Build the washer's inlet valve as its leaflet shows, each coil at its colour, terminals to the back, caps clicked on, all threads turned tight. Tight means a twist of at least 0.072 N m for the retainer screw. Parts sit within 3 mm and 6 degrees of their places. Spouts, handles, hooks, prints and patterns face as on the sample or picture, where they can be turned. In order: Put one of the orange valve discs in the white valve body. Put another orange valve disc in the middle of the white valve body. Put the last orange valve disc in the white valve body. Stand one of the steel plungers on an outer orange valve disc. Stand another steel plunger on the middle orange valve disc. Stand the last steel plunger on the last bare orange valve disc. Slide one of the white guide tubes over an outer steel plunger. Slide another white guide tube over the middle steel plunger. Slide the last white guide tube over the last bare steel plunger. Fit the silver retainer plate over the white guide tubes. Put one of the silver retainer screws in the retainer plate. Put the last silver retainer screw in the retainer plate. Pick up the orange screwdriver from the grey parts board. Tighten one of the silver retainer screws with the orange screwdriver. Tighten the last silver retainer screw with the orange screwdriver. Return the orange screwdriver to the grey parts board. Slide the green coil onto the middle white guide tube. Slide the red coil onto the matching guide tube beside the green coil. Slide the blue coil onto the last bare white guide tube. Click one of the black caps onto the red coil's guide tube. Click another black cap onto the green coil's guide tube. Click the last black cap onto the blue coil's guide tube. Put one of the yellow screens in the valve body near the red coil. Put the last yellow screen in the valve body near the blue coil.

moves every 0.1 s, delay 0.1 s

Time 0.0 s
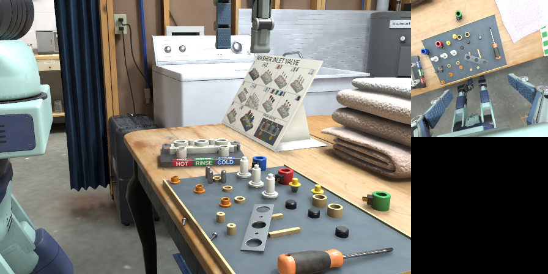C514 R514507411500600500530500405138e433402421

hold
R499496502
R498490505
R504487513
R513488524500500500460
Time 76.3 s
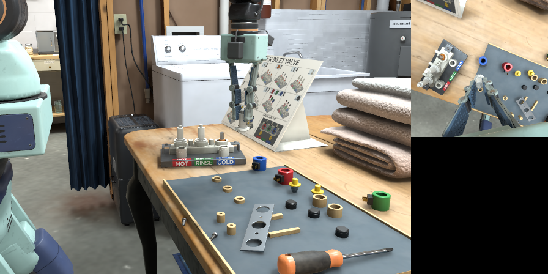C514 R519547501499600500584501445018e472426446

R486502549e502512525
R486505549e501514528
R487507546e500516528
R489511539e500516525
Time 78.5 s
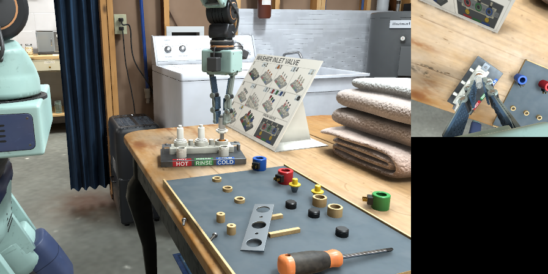C514 R510558531500600501584501445018e474439466

R500506500
R500506500
R500506500
R500506500
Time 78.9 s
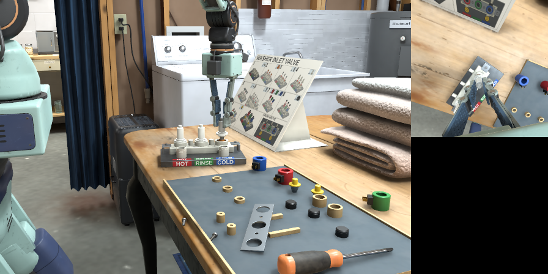C514 R510560531500600501584501445018e475440466

R500505500
R500505500
R500505500
R500504500
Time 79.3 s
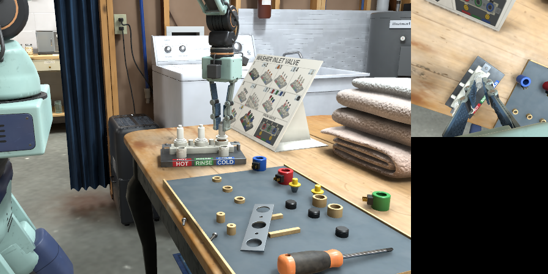C514 R510563531500600501583501445018e475442467

R500503500
R500503500
R500503500
R500504500
hold
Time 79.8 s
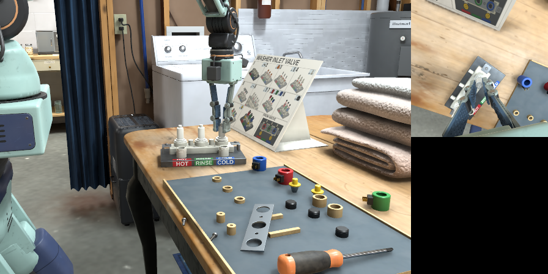C514 R510564531500600501584501445018e475442467

hold
hold
R500501500500500500510
R500501500500500500509
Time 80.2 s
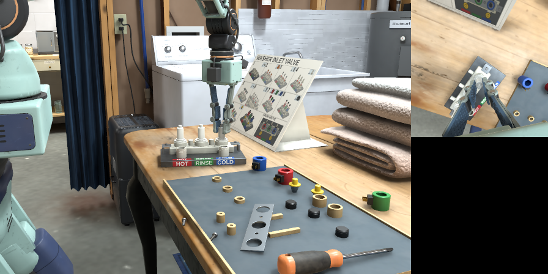C514 R510564531500600501584501445018e476442467

hold
hold
R500496500
R500489500
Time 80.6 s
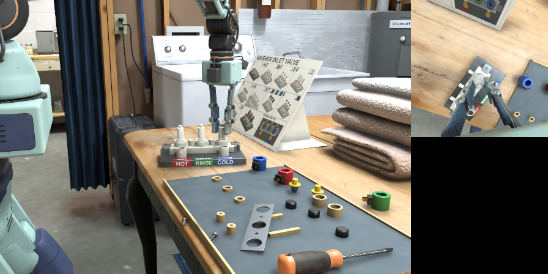C514 R510564531500600501584501445027e475442467

R500482499
R501476495
R502475486500499500500
R503478470500498500500
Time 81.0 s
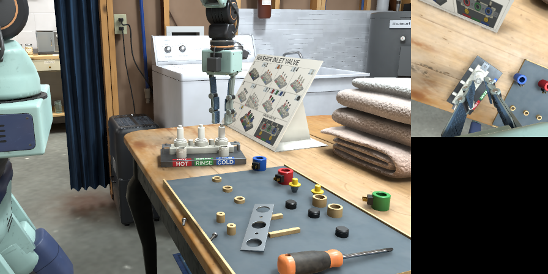C514 R511555528500600501584501446028e473436463

R504485457500498500524
R506491450500497499500
R506495447500496499500
R505498448500496499500
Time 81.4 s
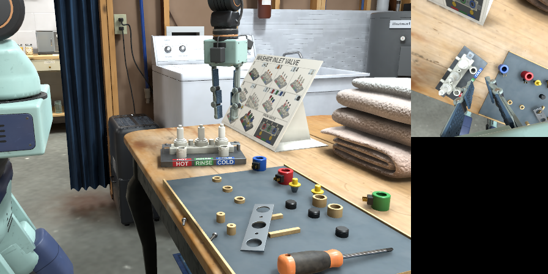C514 R513550507502600502586500450046e471426449

R505499448500496499500
R506500448500496499500
R506500447499495499500e495490469
R505500446499495499500
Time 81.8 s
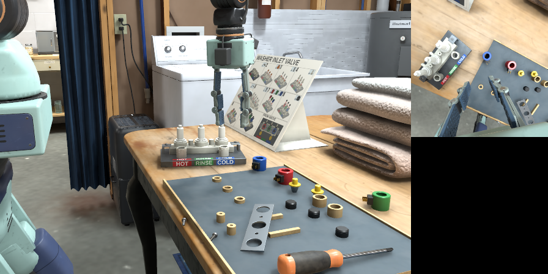C514 R516550485503600503589498455052e468420436

R505500447500495499500
R505500448500495498500
R506500447500495498500
R505500447499495499500
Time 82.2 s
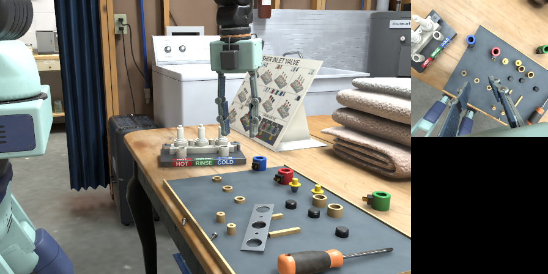C514 R518550462506600504593496462052e464416423

R506502447499496499500
R505504448500496499500
R505508449500496498500
R505513450499496498500
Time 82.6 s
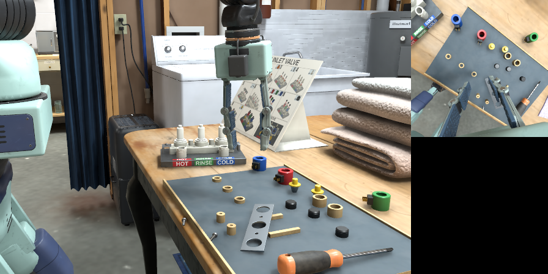C514 R521552439508600505595494469052e462415411

R505519457499496499500
R504527462499497499500
R503532472500498499500
R502534483500498499500
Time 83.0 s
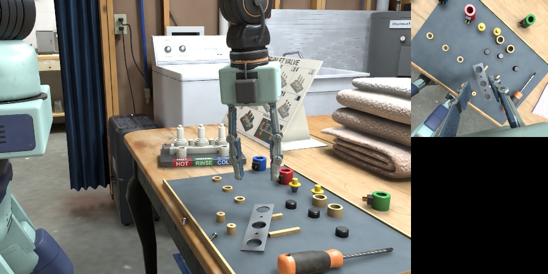C514 R523563423509599505596492473052e468421403

R501531491
R500522497
R500511500
R500505500
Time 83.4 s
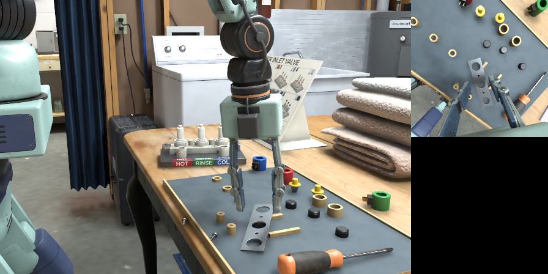C514 R523572420510599505596492474052e474427402

hold
hold
hold
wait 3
R501503501
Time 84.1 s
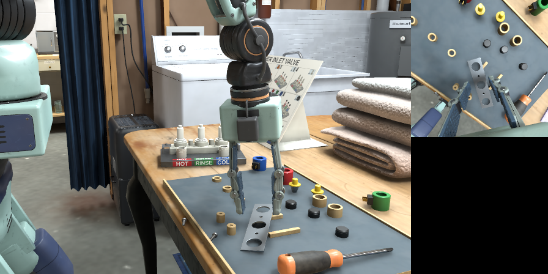C514 R523573420510599505596492474052e474427403

R502507501
R502510501500499499500
R502512501
R501510501
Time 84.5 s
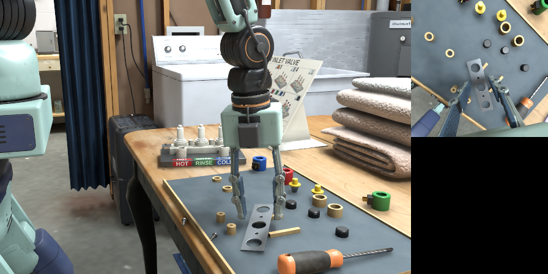C514 R524577421511599505596491475052e477429404

R501506501
R500502500
hold
hold
R500500500500500500482
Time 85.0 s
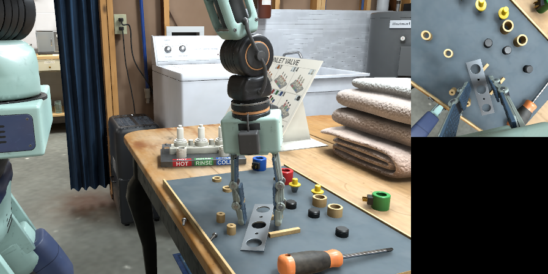C514 R524579421511599505596491475052e478431404

hold
hold
hold
hold
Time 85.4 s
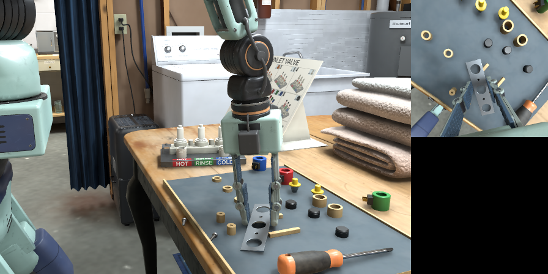C514 R524579421511599505596491475038e478431404

hold
R500499500500500500495
R500491500500501500500
R500481501500502500500
R499468504500504501500
R498458510500507501500
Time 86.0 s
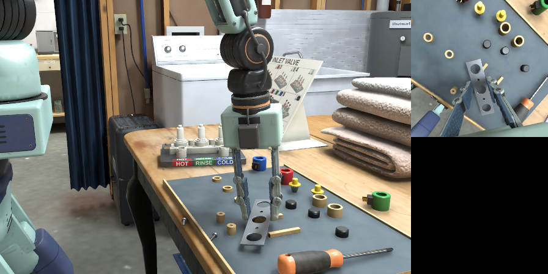C514 R524573421511599505596491473038e473426404

R496457517500509501500
R495462525501511502500
R494470533501512502500
R492474540501513502500e486487520
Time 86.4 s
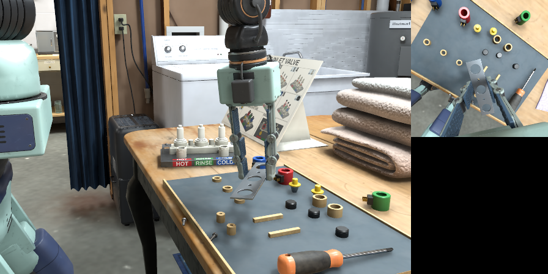C514 R522556430509599504591493459038e463416411

R490481547501514502500
R490488551501516502500
R490494555502517502500
R489497556501518502500
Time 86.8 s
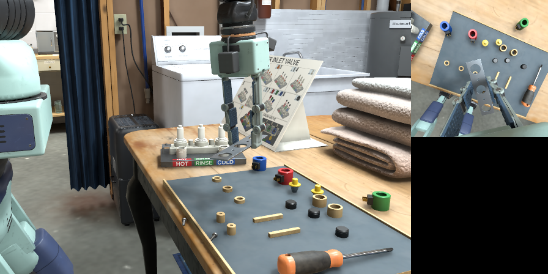C514 R518548451507600503580496439038e460413423

R489499554501518502500
R489500555501519502500
R489500555502519502500
R489500554501518502500
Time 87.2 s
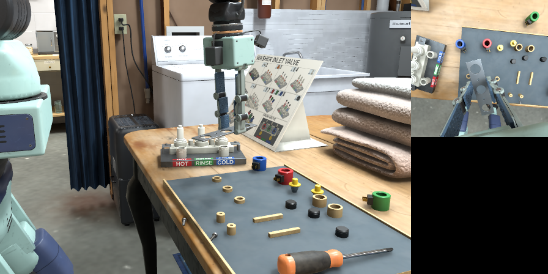C514 R512548475505600502560499420038e461415436

R489500554501517502500
R488500554501517502500
R489500554500516501500
R489501555500515501500
